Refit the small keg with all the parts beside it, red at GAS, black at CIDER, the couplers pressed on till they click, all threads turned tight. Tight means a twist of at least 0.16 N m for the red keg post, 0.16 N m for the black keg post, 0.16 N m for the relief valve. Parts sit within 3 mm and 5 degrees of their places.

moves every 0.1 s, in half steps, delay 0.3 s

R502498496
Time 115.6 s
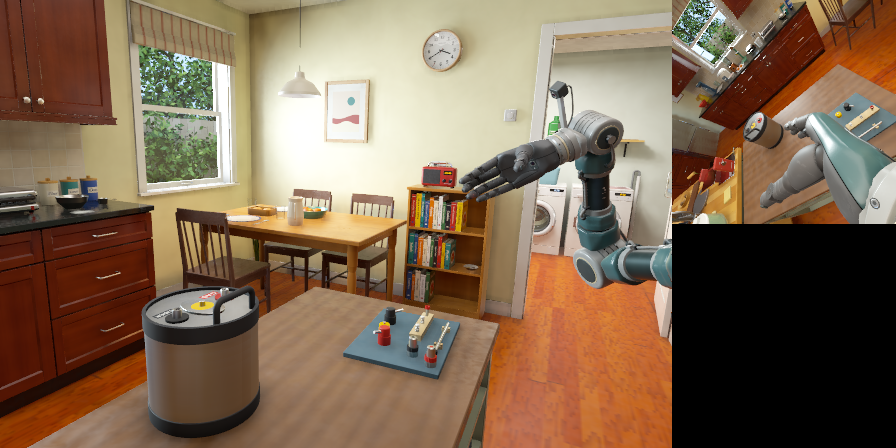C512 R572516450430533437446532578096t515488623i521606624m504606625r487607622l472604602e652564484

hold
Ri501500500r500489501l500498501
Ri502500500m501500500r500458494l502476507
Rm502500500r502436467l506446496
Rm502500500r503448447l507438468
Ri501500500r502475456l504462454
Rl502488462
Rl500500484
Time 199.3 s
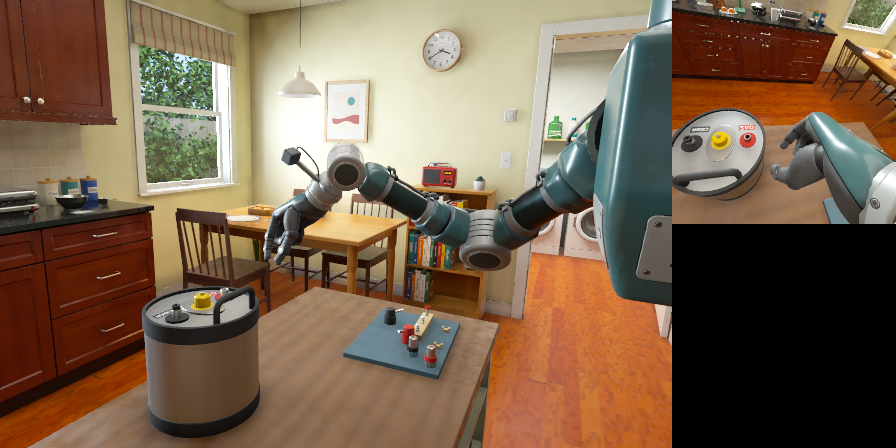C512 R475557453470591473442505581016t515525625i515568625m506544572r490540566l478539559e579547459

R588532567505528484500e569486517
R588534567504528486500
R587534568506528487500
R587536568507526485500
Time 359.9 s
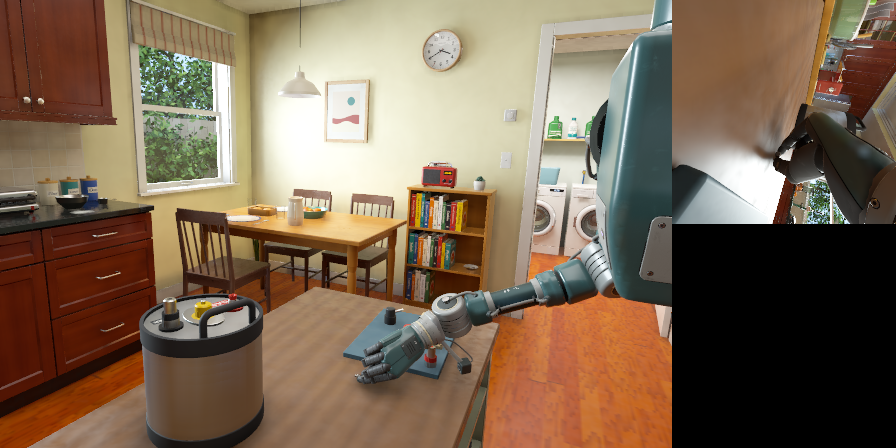C512 R519621455425557534460501409000t515536624i516556626m506544570r491541563l479539556e634556447

R499482497
R499482497
R499488497
hold
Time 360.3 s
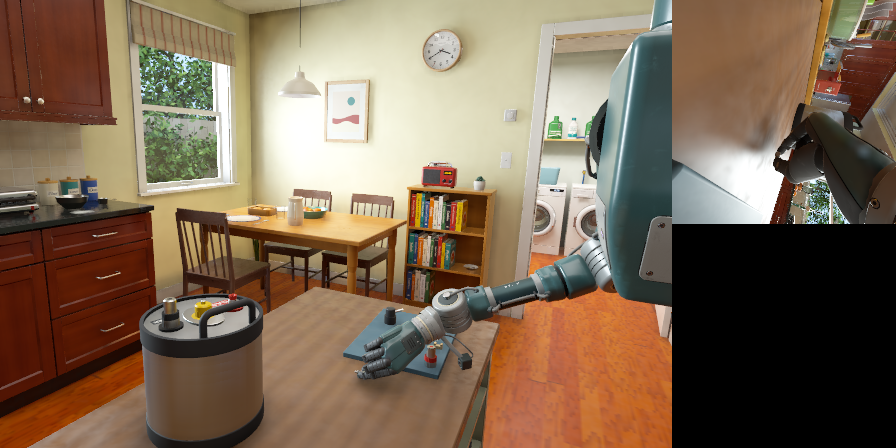C512 R519619455425557534460501409000t516536624i516556626m506544569r490541562l478540556e635554448

hold
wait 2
R501480498
R499458497497502501500
R496438495487512502500
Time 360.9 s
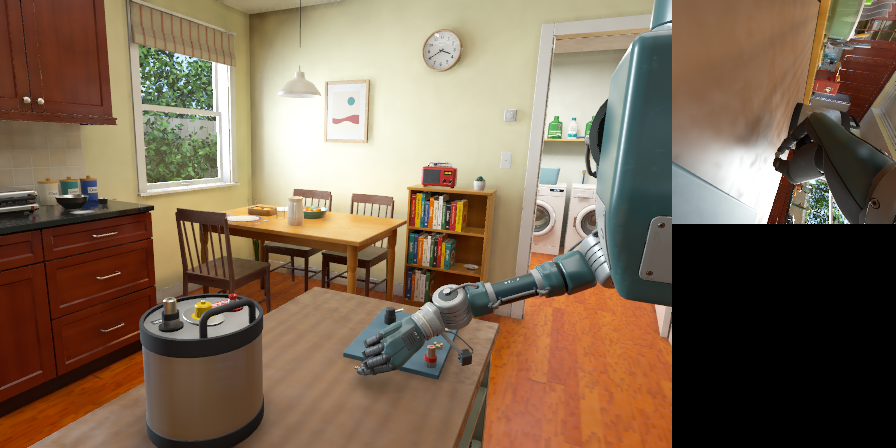C512 R519617455425557534460501409000t516536624i516556626m506544569r490541562l478540556e635552450

R491426492476524501500
R481422488465532499500
R469424485460536501500
R465434485458536502500
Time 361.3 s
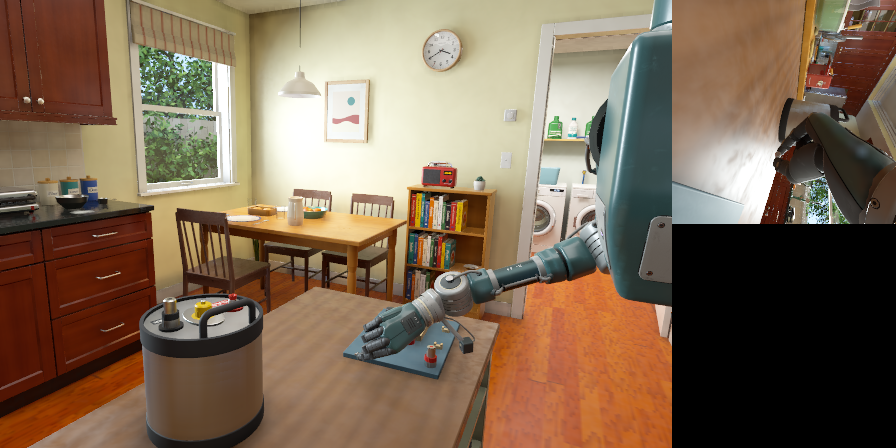C512 R518607455427559535454495412000t516536624i516556626m506544569r490541562l478540556e637546454

R468446487461534502500e462442542
R469452485461536502500e468468525
R466452483460538501500e472486515
R464454482457540501500e473498509
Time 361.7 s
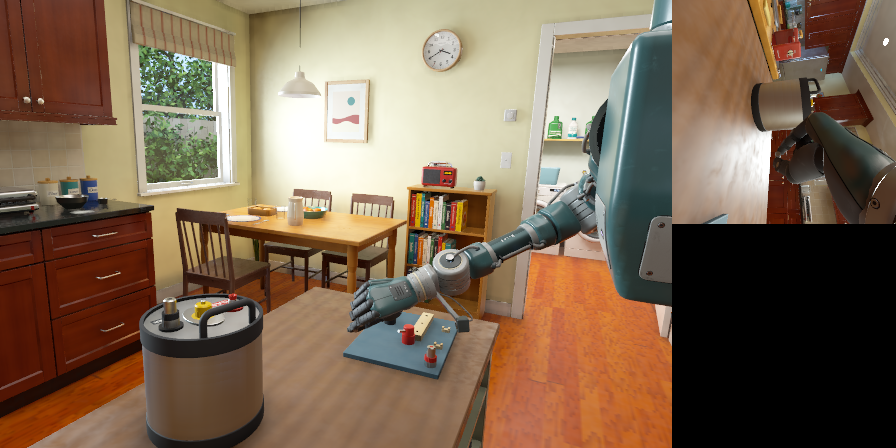C512 R513592453436569534433471432000t516536624i516556626m506544569r490541562l478540556e632529467

R463456484457540501500e474508505
R462458486457540501500
R462460486455540500500
R462462486454542502500
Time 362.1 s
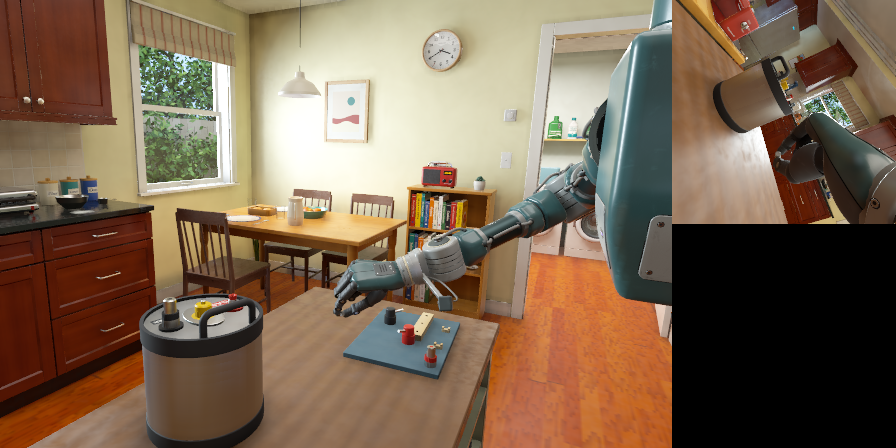C512 R506583450445579528418455466000t516536624i516556626m506544569r490541562l478540556e625525471

R460464485457542501500
R459466486457540501500
R457466485457540501500
R457468485457542501500
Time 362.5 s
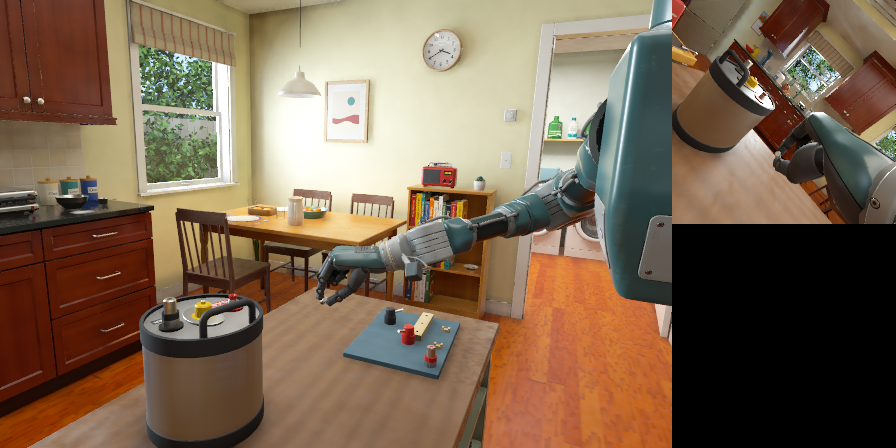C512 R497575448452586516414450510000t516536624i516556626m506544569r490541562l478540556e617530471

R456468484457542501500e434536485
R453468485457540501500
R450470483458540502500
R446470481460540501500
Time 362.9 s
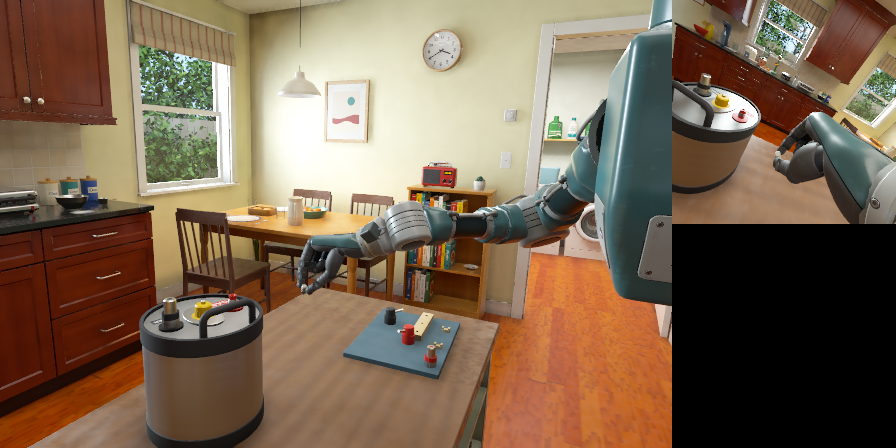C512 R488568444454589501424460551000t516536624i516556626m506544569r490541562l478540556e606539468

R440470479458540500500
R435472476460536501500
R431478474467532500500
R437488477478522501500e423502461
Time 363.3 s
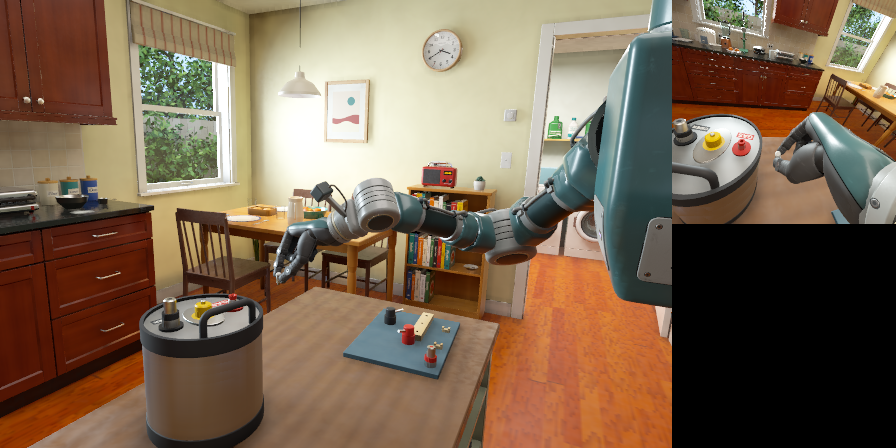C512 R476562440451586487444481581000t516536624i516556626m506544569r490541562l478540556e588547462

R445502478e446496473
R466514486
R486520492
R498518496
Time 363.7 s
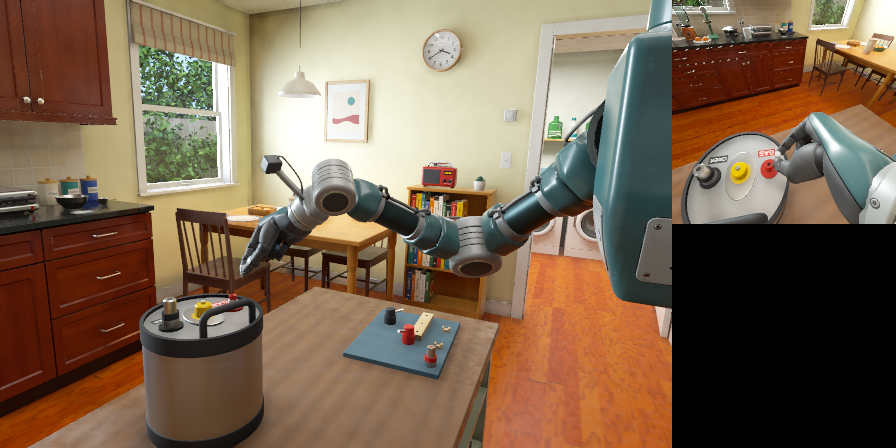C512 R461558435448582478462500593000t516536624i516556626m506544569r490541562l478540556e569550453

R502510497500500500500
hold
hold
hold
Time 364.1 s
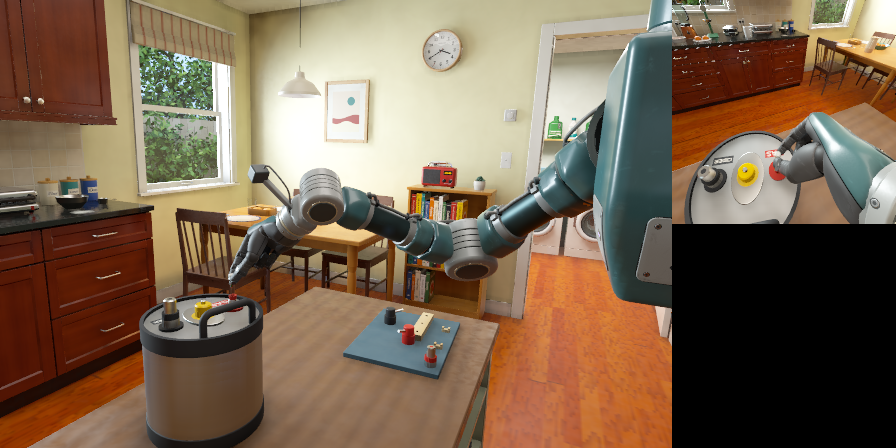C512 R458562434448582479462500592000t516536624i516556626m506544569r490541562l478540556e566551450

hold
R500502496
R501506494
R501510494
R503510495
hold
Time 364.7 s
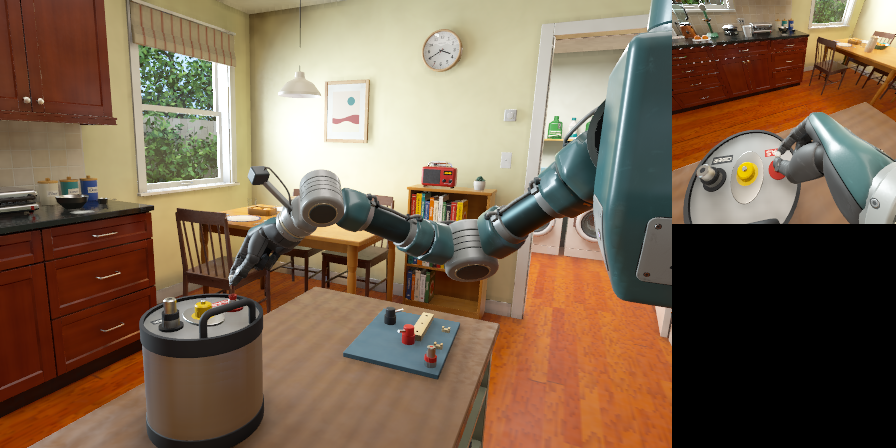C512 R458563434448582479462500593000t516536624i516556626m506544569r490541562l478540556e566551450

R502504497
hold
R500504496
R499504497
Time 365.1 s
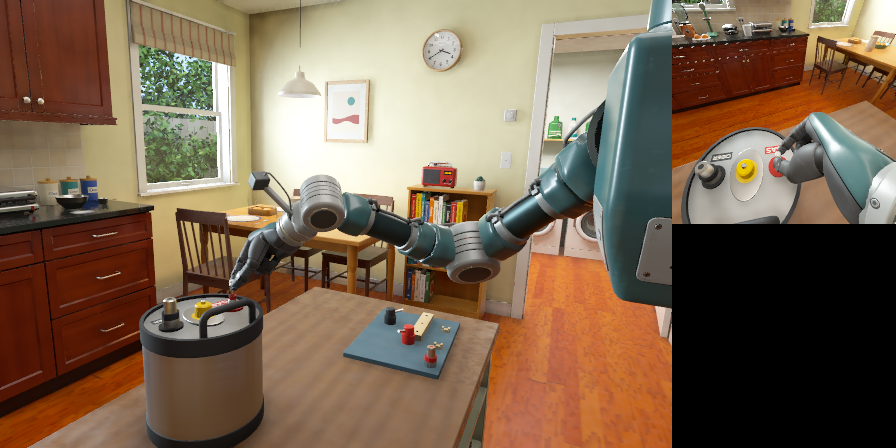C512 R458564433448582479462500593000t516536624i516556626m506544569r490541562l478540556e567552449

R501504498
R502504497
hold
hold
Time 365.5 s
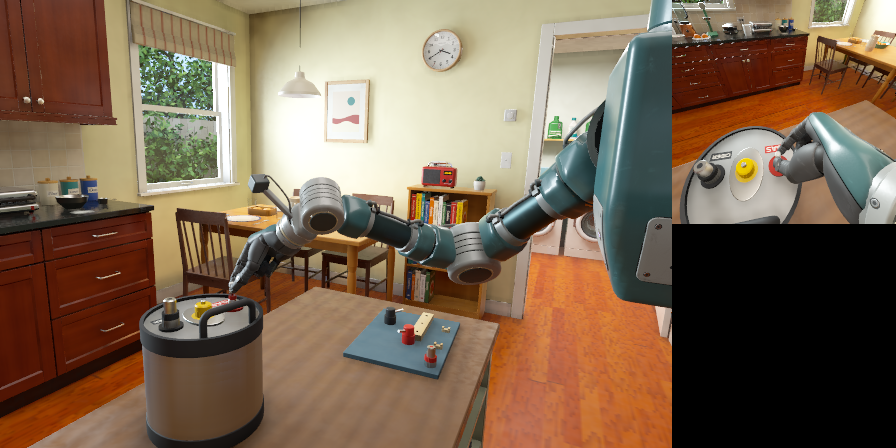C512 R458566433448582478462500593000t516536624i516556626m506544569r490541562l478540556e567552449

R501500498
R501502498
hold
hold
hold
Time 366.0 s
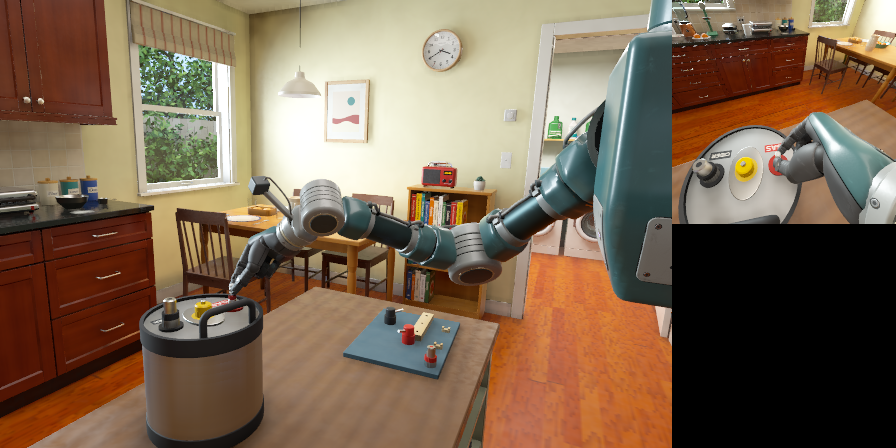C512 R458566433448582478462500592000t516536624i516556626m506544569r490541562l478540556e567553449

Rt500502500i500498500
Rt501500500i500499500
R499500497500498500500t500499500i500501500
Rt500498500i500502500
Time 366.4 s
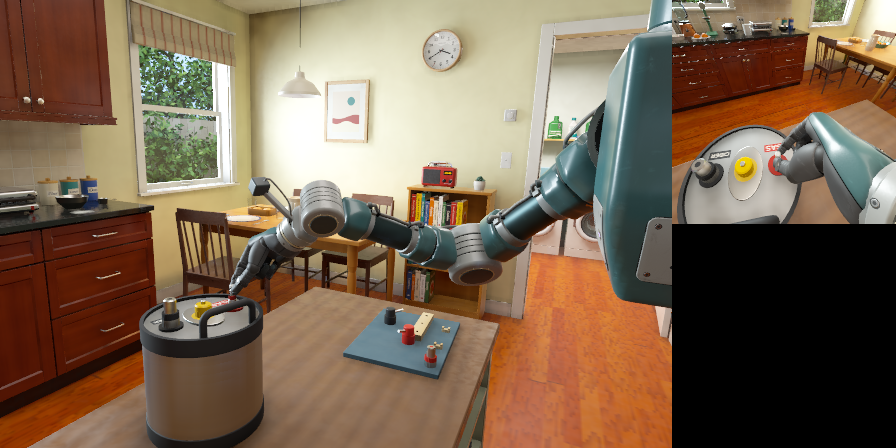C512 R458567434448582478462500593000t516536624i516556626m506544569r490541562l478540556e567553449

R502500497500498500500t500498500i500503500
R502496497t500497500i500503500
R502482497t500496500i499506500m500500502r500500502l500500501
R500466496500504500500i499505499l500499502
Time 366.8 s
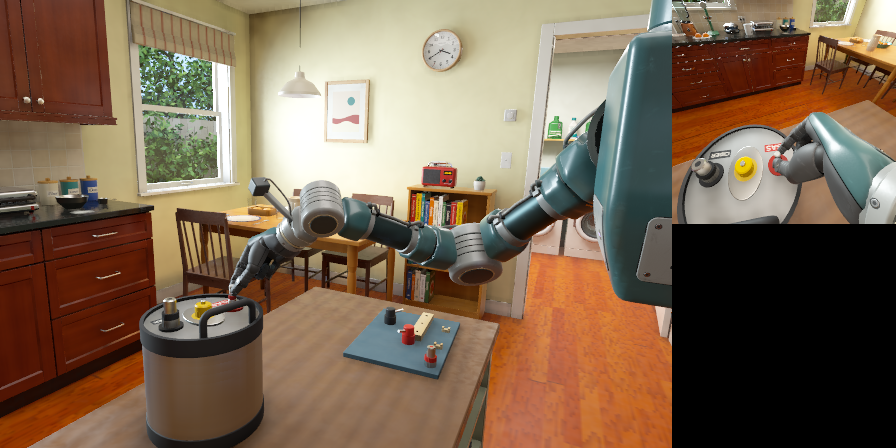C512 R458567434448583478461500592001t516534624i516557626m506544569r490541562l478540556e568553449

R500448496t499498500m500499503l501499503
R500436496m500500502r500500502e479474511
R501436498m500500502r500500502e480470513
R501448498m500500502l500500501
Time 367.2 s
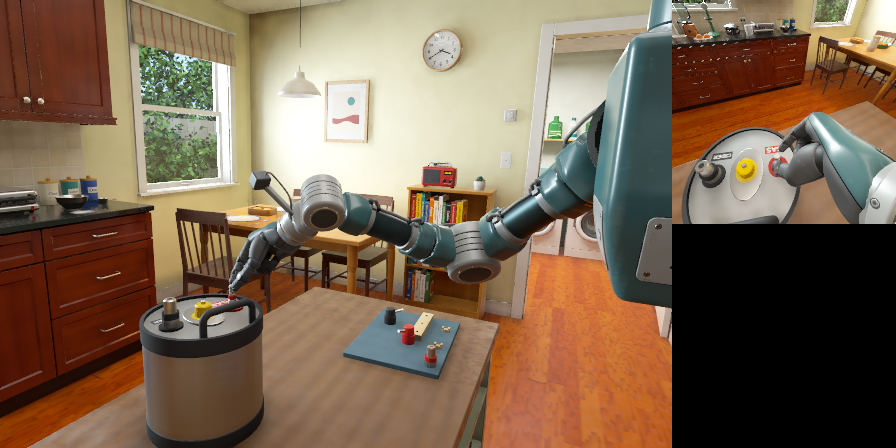C512 R458563433448582478462500592008t516531624i516562626m506544571r490541563l478540557e566552449

R502468497
hold
hold
hold
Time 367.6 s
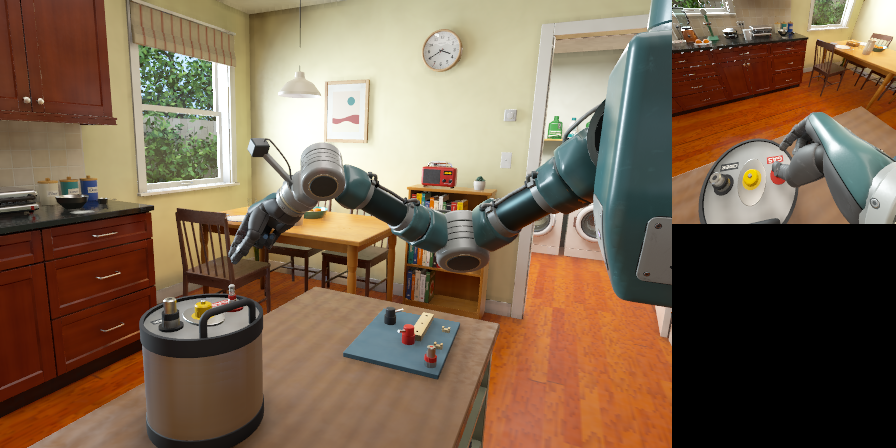C512 R458551434448582479462500593009t515530624i516564625m506544573r490541565l479539559e562547451

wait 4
Rt500499500i500502501m500500501
Rt500490502i500512503m499501512
Rt500475502i501526502m499512532
Rt500465500i504534499m498539547
Rt500468497i507528497m500561538
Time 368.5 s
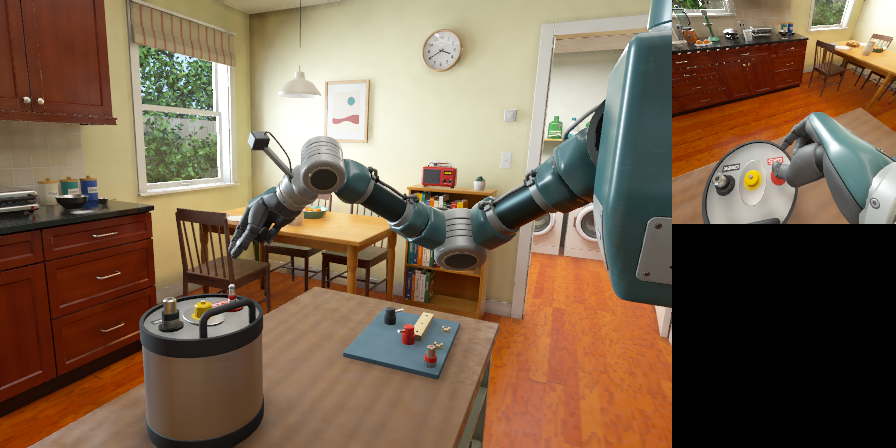C512 R458549433448583478462500593010t515529624i516566626m506543575r490541565l478539559e562546451

Ri506517496m501550518
Ri505507498m502529502
Ri502504499
R500500496
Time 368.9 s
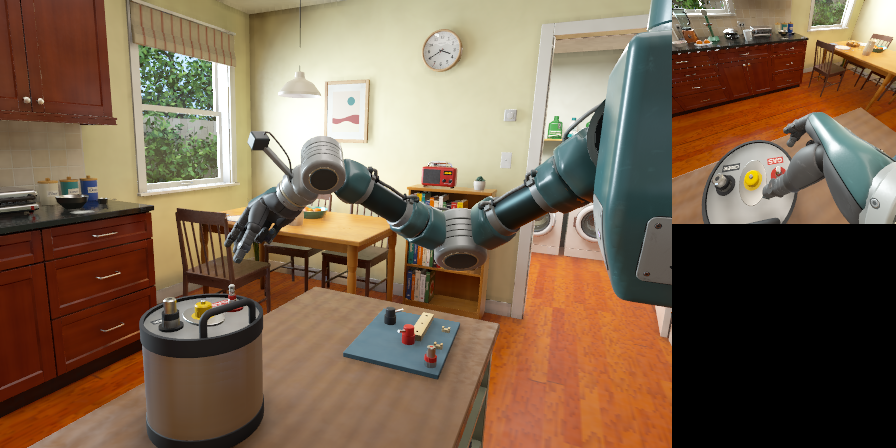C512 R458549433448583478462500593087t515493625i521601626m505589626r490541565l478539559e562546451

Rm500501500
R504494498t500509501i500494501m500494500
R512482500t500515501i500488501m500488500
R534482507501504498500i500486501m500488500
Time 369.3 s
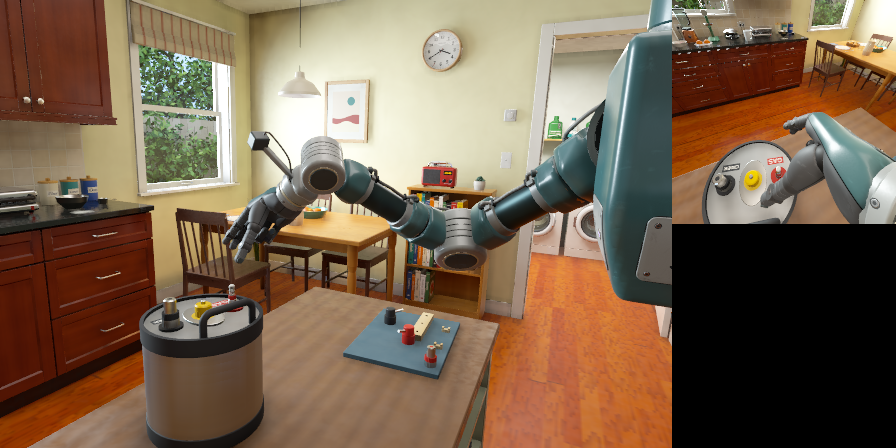C512 R458549433448583478462500593096t515488623i524606624m507606625r490541565l478539559e562546451

R560496516501508494500t500512500i500488500m500488500
R587516526501512491500t500512500i500489500m500488500
R606530531500518488500t500515500i500489500m500488500e575510530
R614540533500522486500t500512500i500489500m500488500
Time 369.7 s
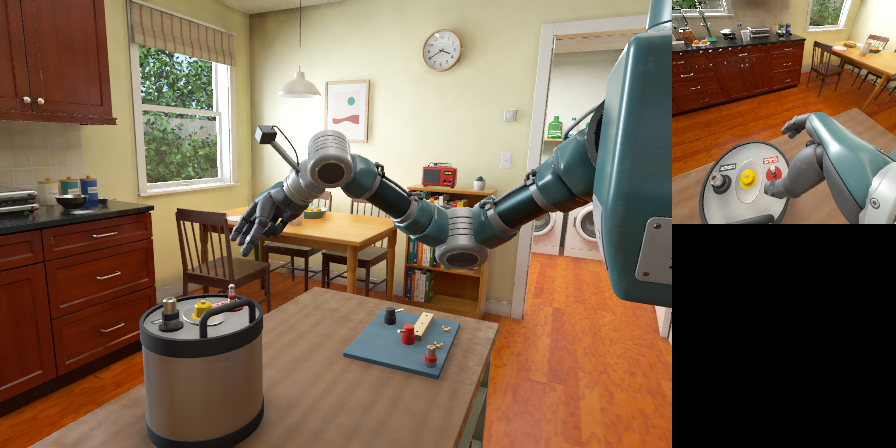C512 R463547435448583480464500593076t515502624i524592626m506594625r490541565l478539559e563546453

R612544532502524482500t500504500i500490500m500490500
R608548532501526479500t500502500i500495500m500495500
R607550533501528479500t500499500i500499500m500499500
R608554532501528479500t500503500i500499500m500499500r500500499l500500499e576498514
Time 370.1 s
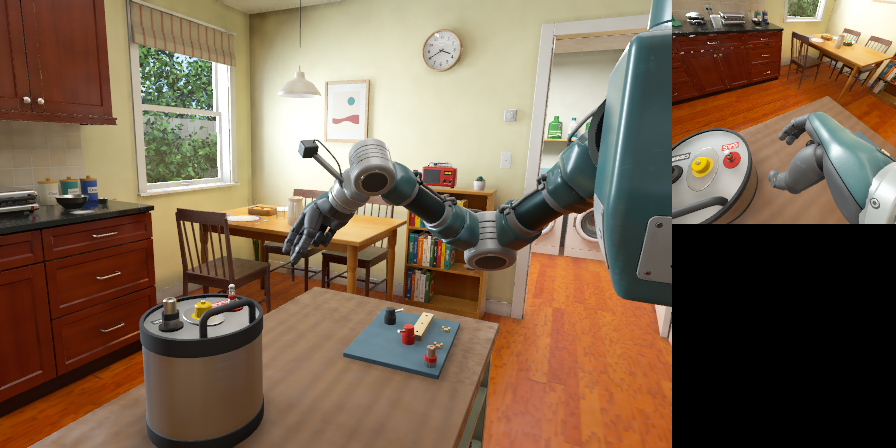C512 R486554443454588487478503597047t515517624i524579626m506580625r490541565l478539559e578548458

R608556532501528479500t500499500m500499500r500500501l501500500e577494513
R605558532501528479500t500503500i500497500m500498500r500500499l501500499e577494508
R603560531501528479500t500501500i500499500r500500501l500500501e580490505
R603562531500528481500l500500501e582482504
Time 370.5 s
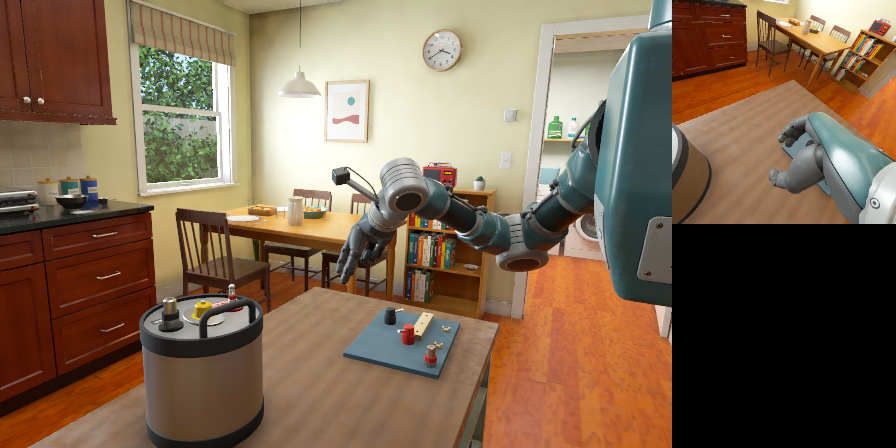C512 R510566451465594496499504600042t515518624i524575626m506576625r490541565l478539559e594549461

R600566532501526484500i500501500
R598570532502520485500
R596574531501518487500
R583576526501512491500
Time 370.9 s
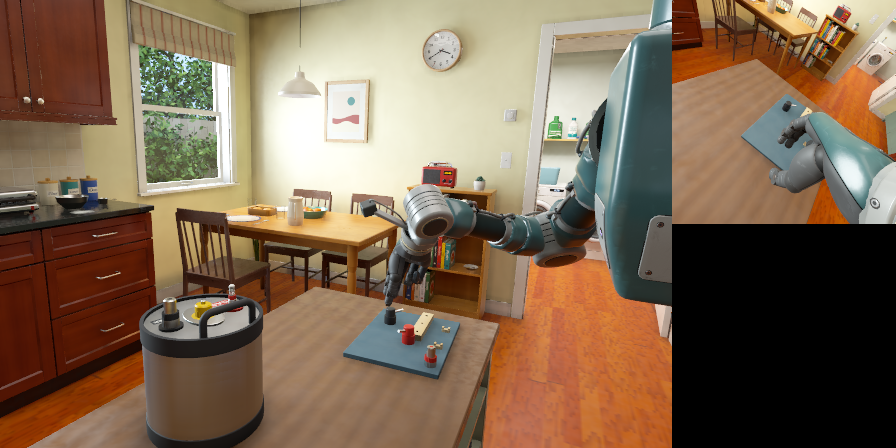C512 R533579458478598502520503598040t515519624i524574626m506574625r490541566l478539560e612547462

R561574519500506496500
R538566512e529482499
R515554502
R503536499
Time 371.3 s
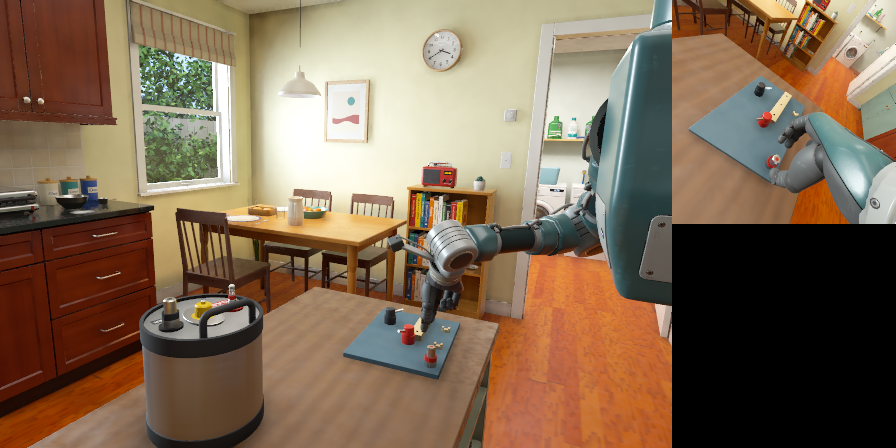C512 R553596465486599504531500595040t515519624i524574626m506574625r490541566l479539560e629541462

R499516497
hold
hold
hold
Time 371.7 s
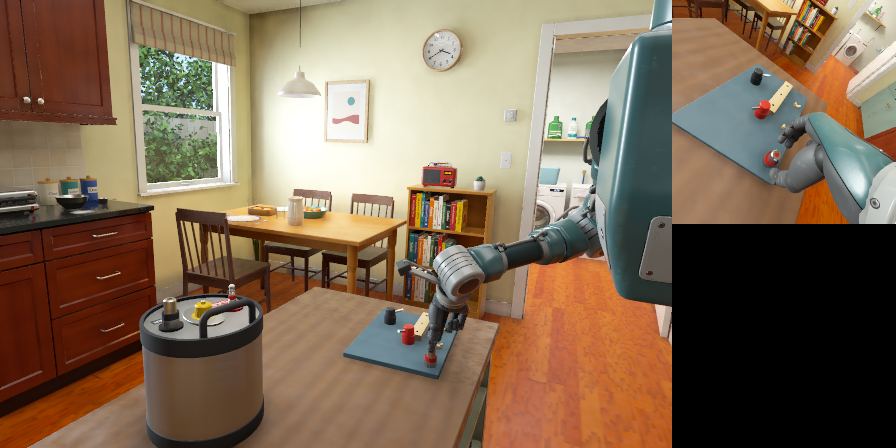C512 R556606466486599504531500595040t515519624i524574626m506574625r490541566l479539560e632540461

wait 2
R500514500
R501530503
R499536502
R500532500t500503500i500496500m500497500
R501522498t500505500i500494500m500495500
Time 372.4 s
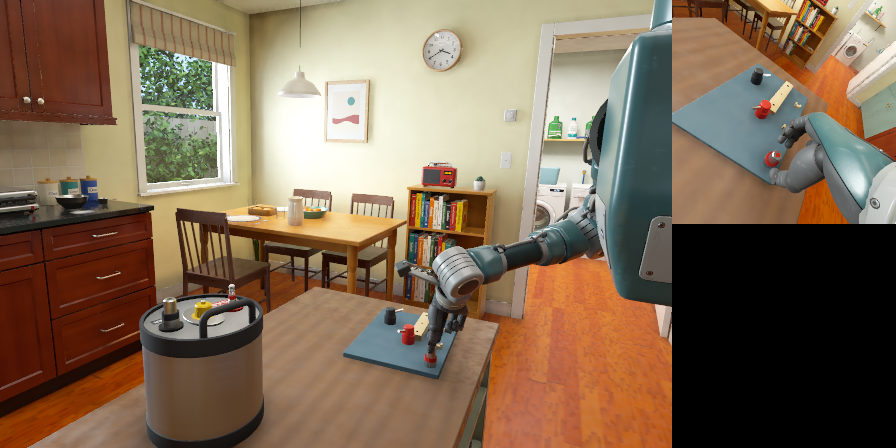C512 R556607467486599504531500595040t515519624i524574626m506574625r490541566l479539560e632541461

R502514497t500505500i500494500m500495500
Rt500505500i500494500m500495500
Rt500504500i500494500m500495500
Rt500505500i500494500m500495500
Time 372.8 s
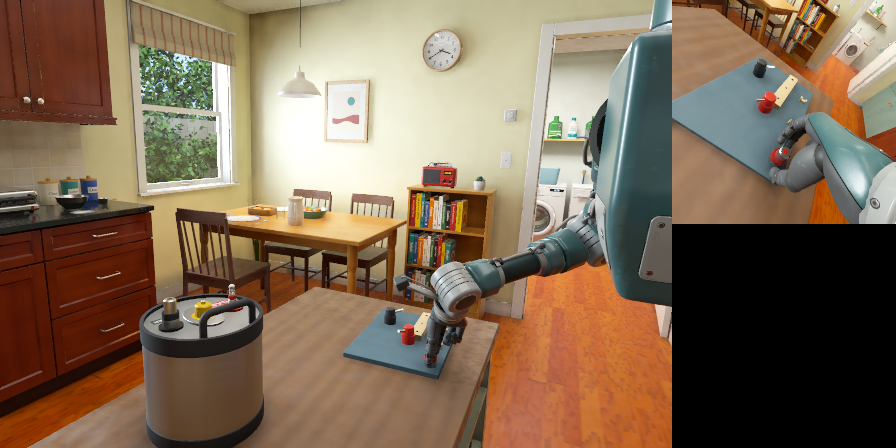C512 R556614467486599504531500595035t515522625i524571626m506572625r490541566l479539560e632544459

Rt500505500i500494500m500495500
Rt500502500i500498500m500495500
Rt500500499m500495500
Rt500504499i500495499m500499499
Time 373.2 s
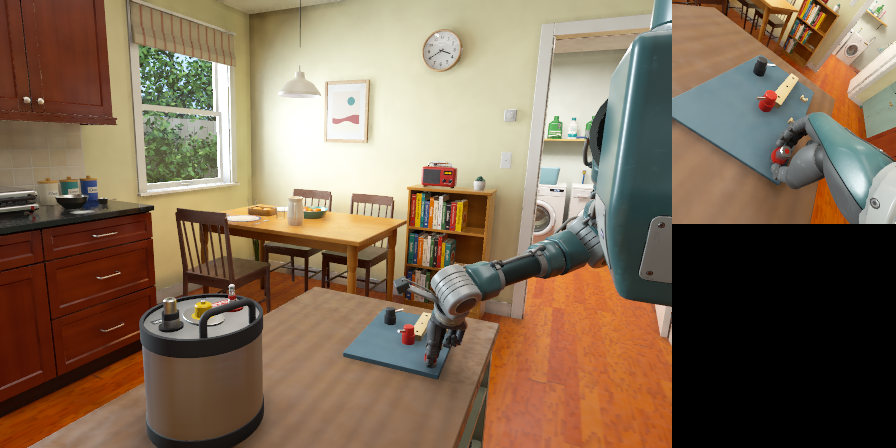C512 R556615467486599504531500595023t515527625i524564626m506566625r490541566l479539560e632545458

R499496497t501512497i499493498m500497498r500500498l500500498
R498478496500496500500t501516496i499492497m500496497r500500497l501500497
R492454495500490500500i499493498
R471436489501472498500r500500497l501501497
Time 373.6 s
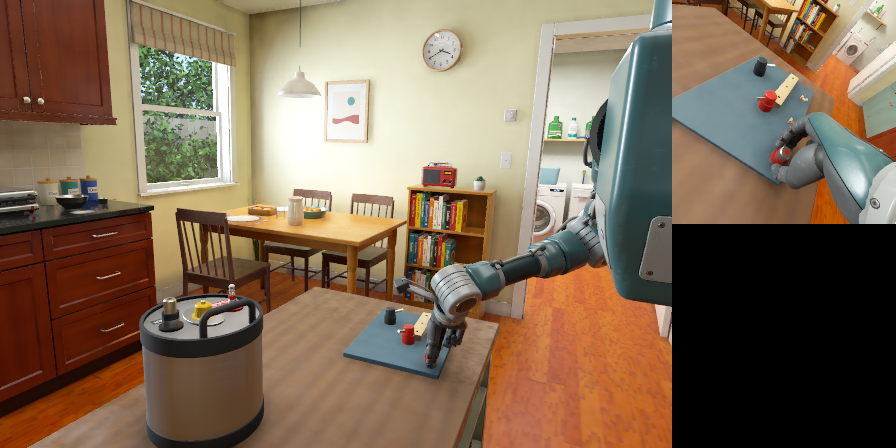C512 R556615467486599504531500595021t515526625i524562626m506562626r490541566l479539560e632544458

R449428480501454498500t502513497r500500497
R436430474500444500500t502514496i498491497m499494498l500500498e486460529
R431438474500438500500t502516496i498490497m499493498r500500497l500500498
R433446475500434500500t502518495i498489496m499492497l500500498
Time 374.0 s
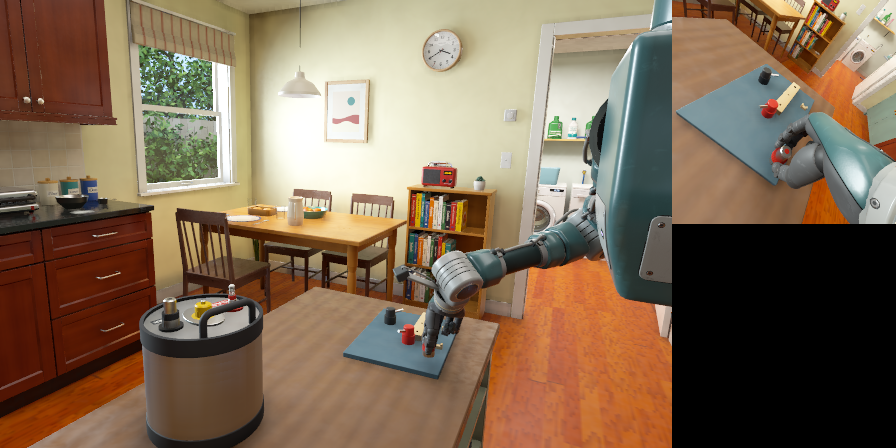C512 R553607466486599503521500598018t515529624i525562626m507563625r490541563l479539557e632541461

R436452474500432500500r500501497l500501498
R439456476499432502500m500493497r500501497l500501498
R439458476499432502500l500501498
R440460479499432502500
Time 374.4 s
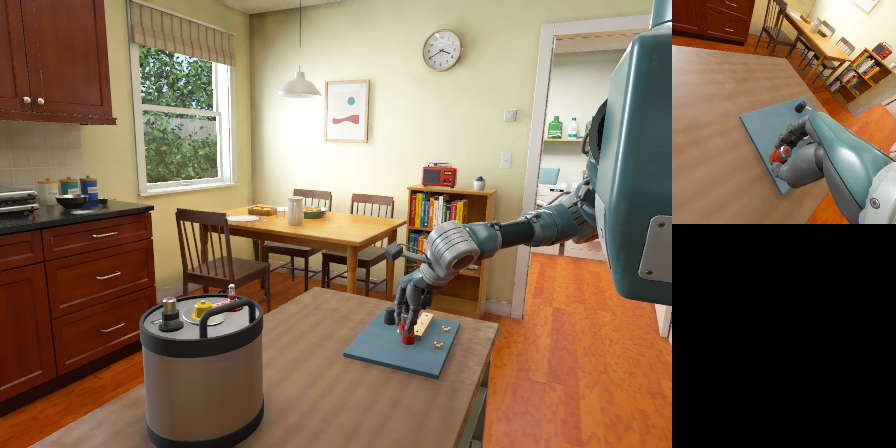C512 R538593461487599497476500597018t515529624i525562626m506562625r490540560l479540554e628534466

R440462479499432502500r500501499l500501499
R440464479501432503500
R441464477502434501500
R441466477500434500500
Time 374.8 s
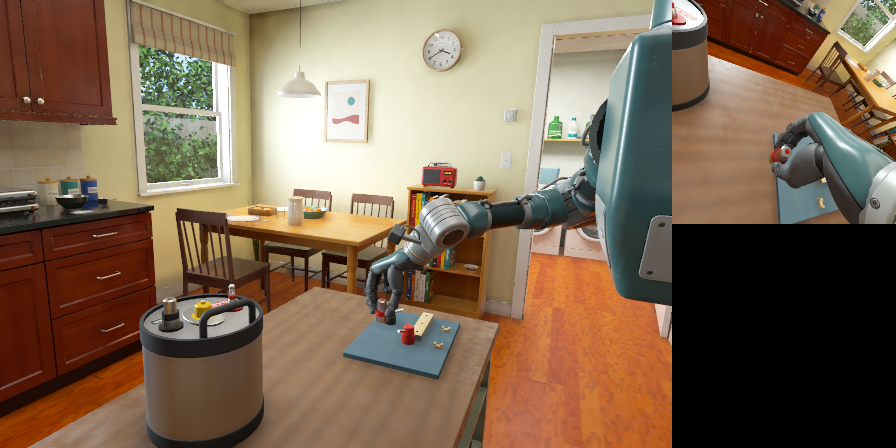C512 R525584457491599490431501572018t515529624i525561626m506562625r490541557l478541551e626528470

R441468477498432499500
R441468477499432502500
R439466476501432503500
R438466475500432500500
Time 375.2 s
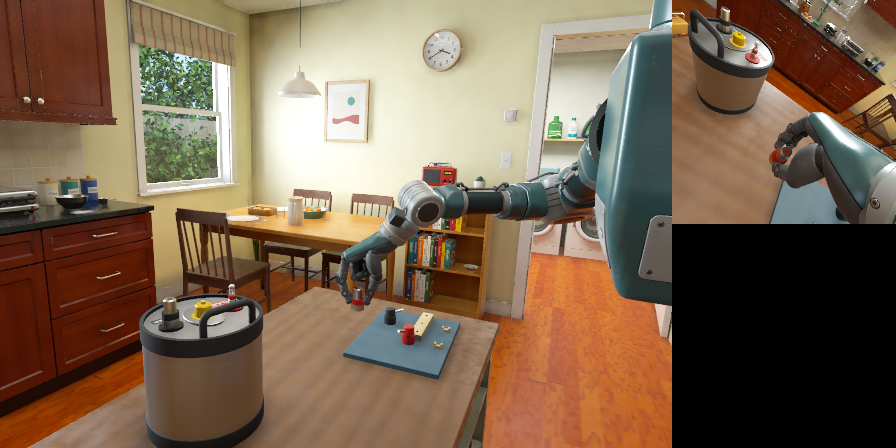C512 R512577452497599487404501529018t515529624i525561626m506562625r490542556l478542551e618528472

R436466474500432500500
R434466473502432501500
R431466471501432503500
R426464468499434502500t503518495i497490497r499501499
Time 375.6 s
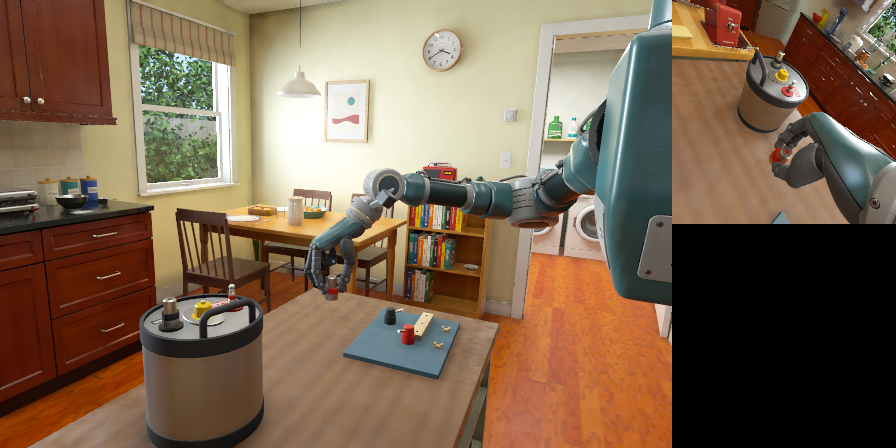C512 R499570448504599486402501479017t515529624i525561626m506562625r490542556l478542551e601531472

R420464466500436500500
R413464465502440501500
R412468464502446501500
R416474464502464501500
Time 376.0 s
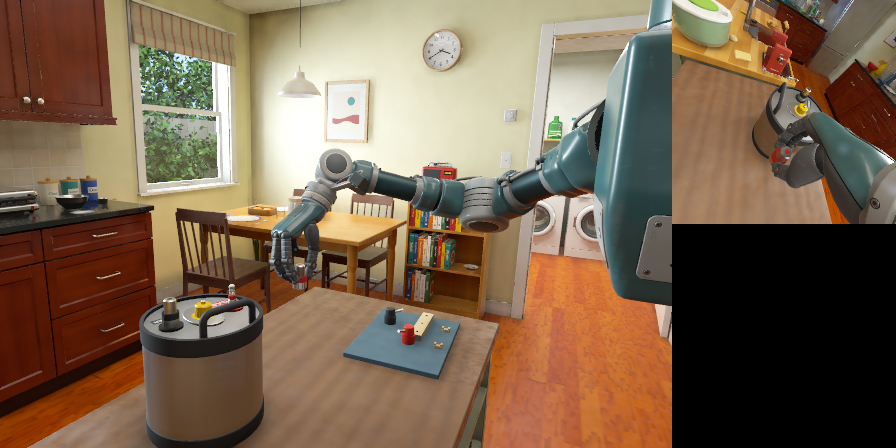C512 R483563442509599489425500434018t515529624i525561626m506562625r490542556l478542551e575531467

R423484469502484501500
R449502480502494501500
R476520490
R495520497
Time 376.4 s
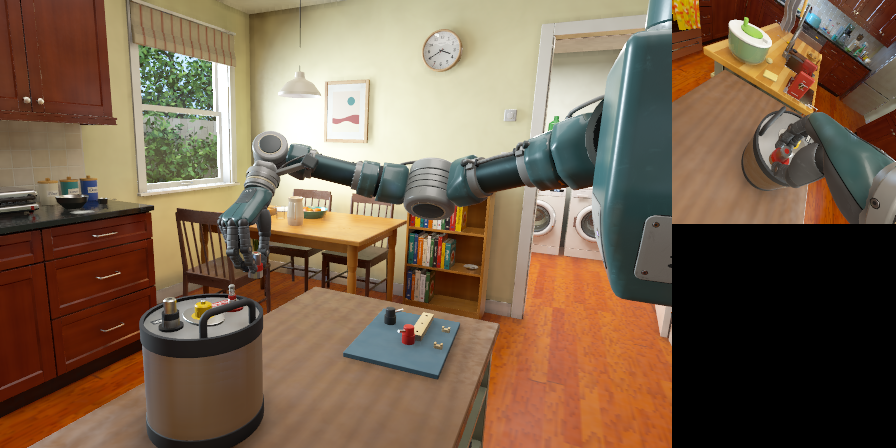C512 R464556435513599493456500410018t516529624i524562626m506562625r489543556l478542551e545521453

R501508498
hold
hold
hold
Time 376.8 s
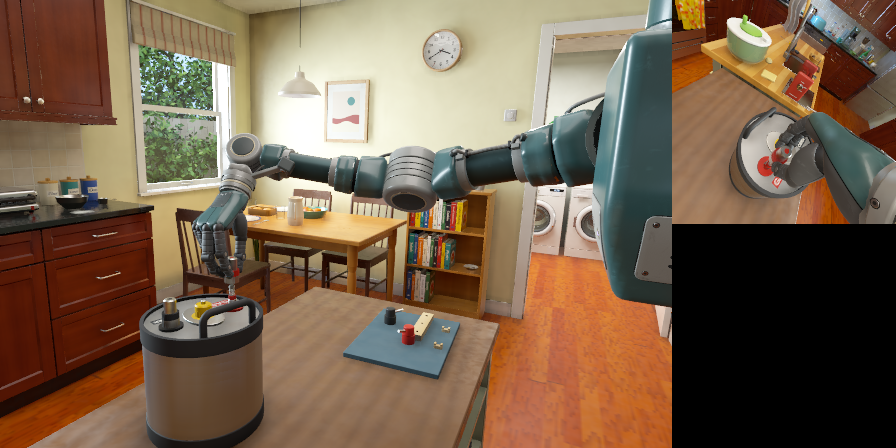C512 R456558433513599494458500409018t516529624i524562626m506562625r489543556l478542551e537518446

hold
hold
hold
R503498495
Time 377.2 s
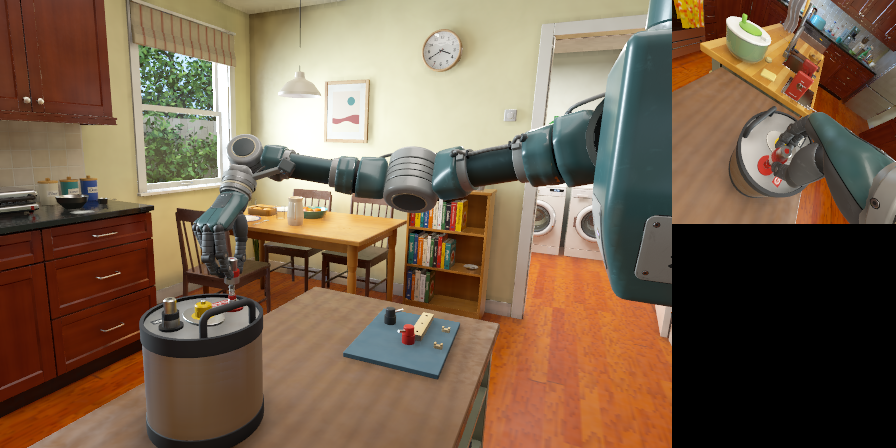C512 R456558433513599494458500409018t516529624i524562626m506562625r489543556l478542551e537518446

Rt501518494
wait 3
R502502497498500499500
R502506497497500498500
R502508497
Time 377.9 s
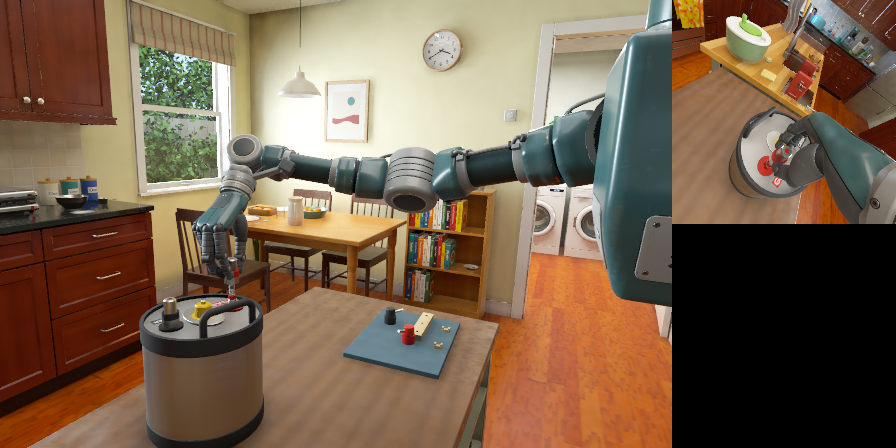C512 R456558433513599494458500409018t515529624i524562626m506562625r489543556l478542551e537518446

R502508497
R504510498
R504510498
R502510497
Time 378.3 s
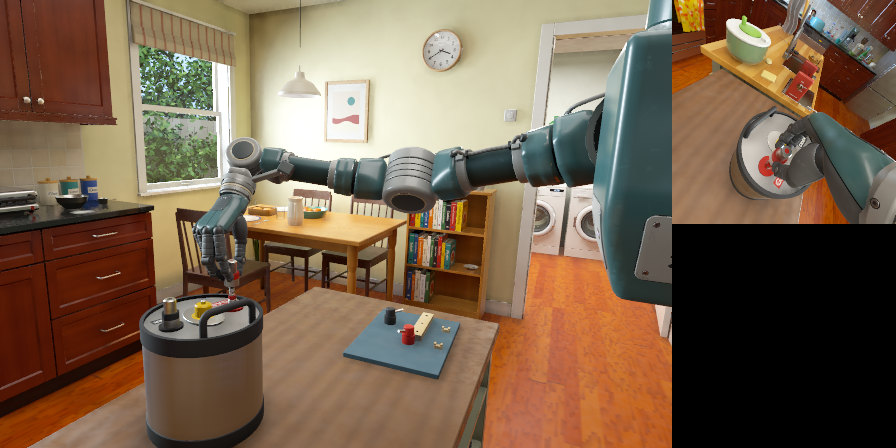C512 R456560433514599493458499409018t515529624i524562626m506562625r489543556l478542551e536518445

R503508495
R503508495
R502508497
R502510497
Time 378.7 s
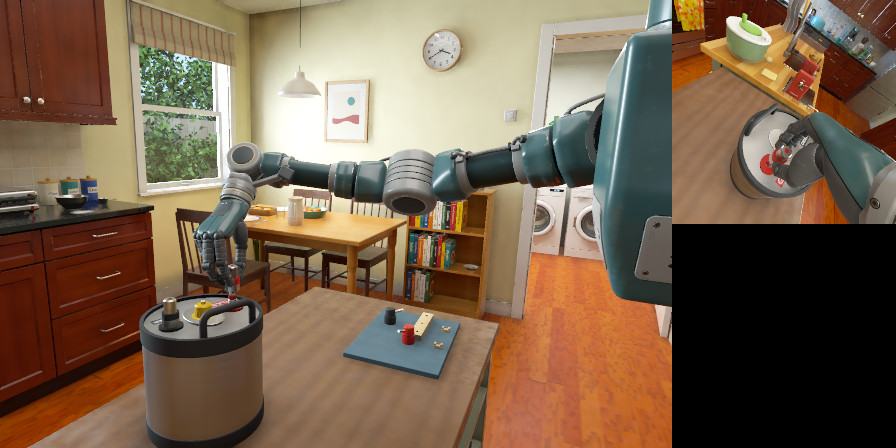C512 R456562433513599493458499409018t515529624i524562626m506562625r489543556l478542551e537519445

R503510495
R503510495t500517495i498488496
R502508497
R502508497
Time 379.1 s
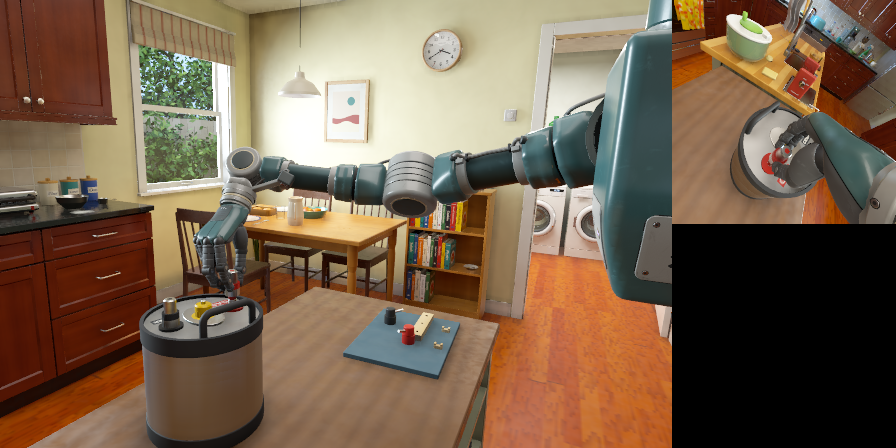C512 R456564433514599493458499409018t515529624i524562626m506562625r489543556l478542551e537520444

R502508497
R502506497
R502504497
R503502495t503518495
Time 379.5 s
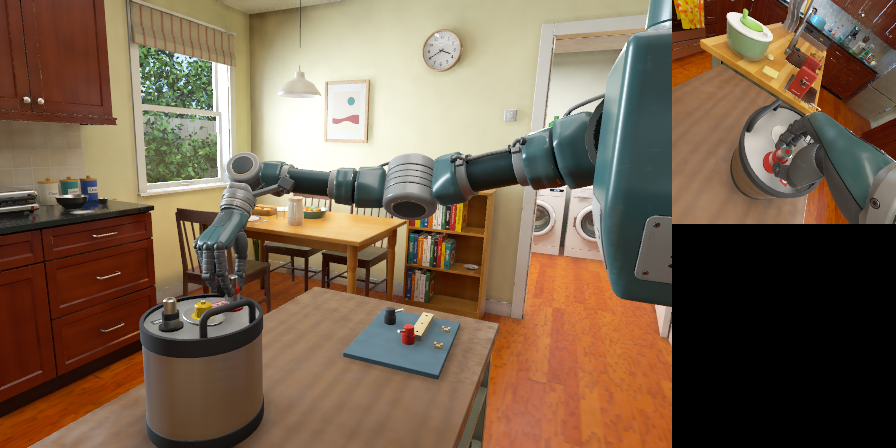C512 R456567433514599493458499409018t514529624i524562626m506562625r489543556l478542551e537521444

R503502495
R503504495
hold
R502498497
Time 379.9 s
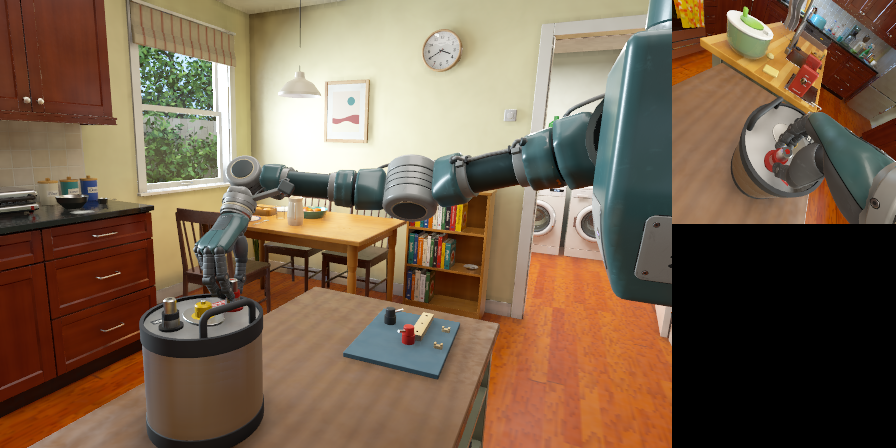C512 R456568433514599493458499409018t514529624i523561626m506562625r489543556l478542551e536521443

hold
hold
hold
hold
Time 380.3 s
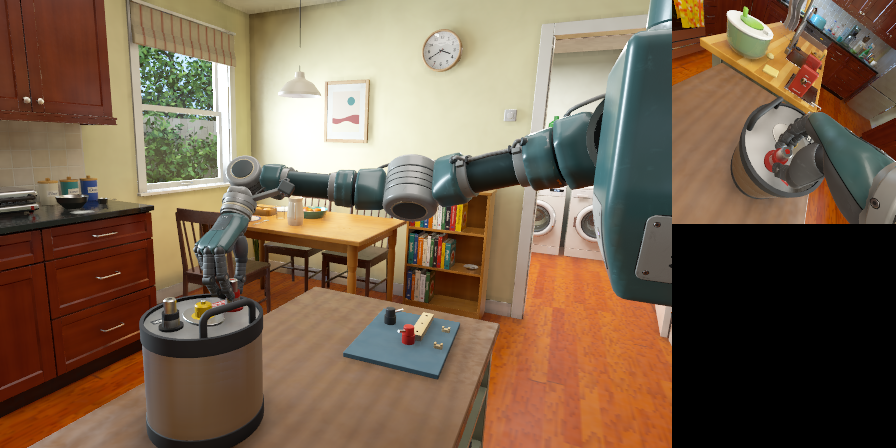C512 R456568433514599493458499409018t514529624i523561626m506562625r489543556l478542551e536521443

hold
R504498498503528499500i499490497m500494498
R504498500503558502500
R506498501502580501500t503517495m500495498
R506498499500594500500
R507498497500598500500
R507498497499594502500t504515495m500493497e553532521
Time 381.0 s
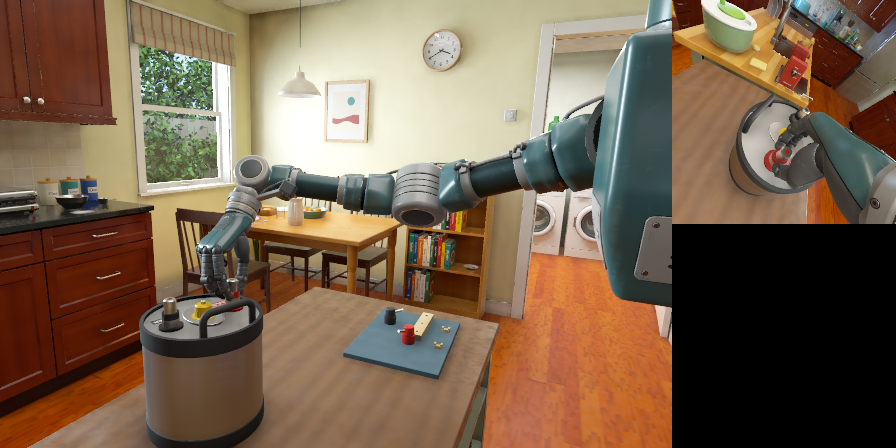C512 R456568433512599492440500420018t514529624i524561626m506562625r489543556l478542551e544526449

R505498496500592500500t504514496m500492497
R505498496500594500500t505514496i497489496
R505498496500596500500t505513496
R503498495501598498500
